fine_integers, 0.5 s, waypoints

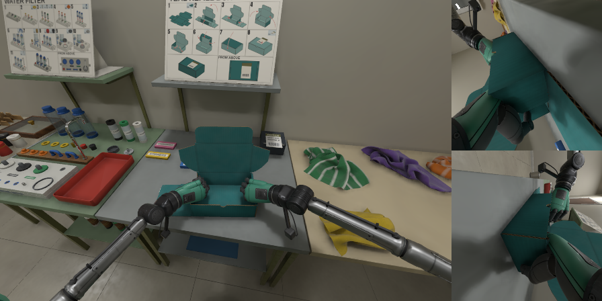R 498 -66 30, 72 4 -69, -5 100 0, 4, tips 13 36 123, 20 55 124, 4 56 123, -12 56 121, -27 57 109. L 512 142 51, 94 7 -34, -7 100 0, 0, tips 18 -36 107, 19 -50 108, 7 -45 62, -10 -43 56, -22 -42 51. Base. Head 4 38. Camera 99 5 560, 77 6 -63, 7 -100 0
49807,-6631,2958,-527,23326,294,440,1329,3580,12347,2048,5483,12411,393,5558,12306,-1249,5628,12085,-2737,5719,10884,51183,14164,5077,-704,19206,492,0,1769,-3606,10697,1930,-4990,10805,661,-4548,6247,-986,-4298,5601,-2187,-4152,5070,0,0,0,709,6556

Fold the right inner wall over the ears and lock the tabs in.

49660,-6469,1751,-555,22485,250,0,1629,5080,11847,2066,5075,12187,396,5424,12289,-1237,5512,12037,-2750,5721,10882,51093,13929,4675,-619,19000,426,0,1900,-5405,9493,2253,-3567,9707,659,-4558,6253,-997,-4320,5596,-2150,-4155,5060,-3,-3,-3,713,6555
